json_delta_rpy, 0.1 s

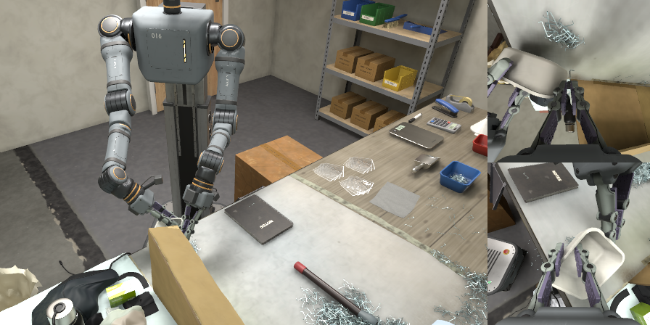R 584 98 91, -6 72 -69, 96 23 15, 21. L 650 152 105, 52 -27 -81, 49 87 3, 6. Camera 1468 378 930, -83 -6 -56, -9 100 3

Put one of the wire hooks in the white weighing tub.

{"right": {"position": {"x": 0.0, "y": 0.1, "z": 0.0}, "grip": 0.00}, "left": {"position": {"x": 0.8, "y": 2.8, "z": 1.9}, "grip": 0.00}}
